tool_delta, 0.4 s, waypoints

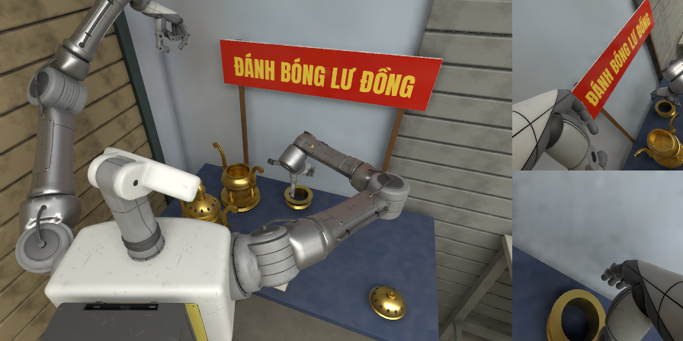R 143 836 948, 0 100 -1, 51 1 86, 104, tips 7 -25 126, 25 128 125, 6 128 126, -11 128 122. L -269 298 999, 0 100 0, -80 0 -60, 15, tips 16 -28 122, 18 -73 123, 7 -47 80, -11 -43 71. Base. Camera 944, -2 62 78, 100 3 0

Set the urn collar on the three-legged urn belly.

R508511526499500500500t500500500i500500500m500500500r500500500 L500500500500500500499t500500500i500500500m500500500r500500500 B500500500
